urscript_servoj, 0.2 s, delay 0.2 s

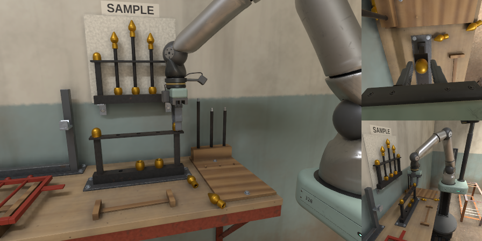R joints 28 20 -11 106 4 55 -41, 423 -283 166, 0 0 -100, -2 100 0, 37. Torso joints 479. Base. Camera 550 364 312, -21 -96 -19, -98 21 -1
servoj([0.4825, 0.3409, -0.1842, 1.8470, 0.0708, 0.9635, -0.7217])
rq_move(169)
set_torso([0.479])
set_base([0.000, 0.000, 0.0000])

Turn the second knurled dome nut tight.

servoj([0.4827, 0.3424, -0.1840, 1.8465, 0.0712, 0.9622, -0.7220])
rq_move(255)
set_base([0.000, 0.000, -0.0001])
